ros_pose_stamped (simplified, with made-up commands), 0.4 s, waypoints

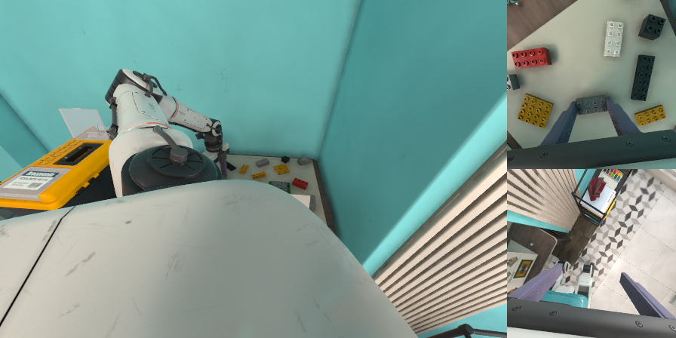R 343 -144 419, 0 0 -100, 0 -100 0, 128. L 125 722 29, 0 0 -100, 72 69 0, 62. Base. Head 73 40. Camera 94 81 606, 22 74 -64, 96 -29 0
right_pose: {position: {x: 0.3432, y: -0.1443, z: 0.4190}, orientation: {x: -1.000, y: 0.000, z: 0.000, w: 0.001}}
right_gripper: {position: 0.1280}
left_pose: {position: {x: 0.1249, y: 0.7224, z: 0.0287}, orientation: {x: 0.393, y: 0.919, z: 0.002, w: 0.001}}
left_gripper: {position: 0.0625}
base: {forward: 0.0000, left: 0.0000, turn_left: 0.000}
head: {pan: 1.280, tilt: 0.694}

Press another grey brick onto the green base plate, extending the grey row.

right_pose: {position: {x: 0.3433, y: -0.1440, z: 0.4190}, orientation: {x: -1.000, y: 0.000, z: 0.000, w: 0.001}}
left_pose: {position: {x: 0.1589, y: 0.6879, z: 0.0679}, orientation: {x: 0.481, y: 0.877, z: 0.002, w: 0.001}}
left_gripper: {position: 0.0529}
base: {forward: -0.0001, left: 0.0000, turn_left: 0.000}
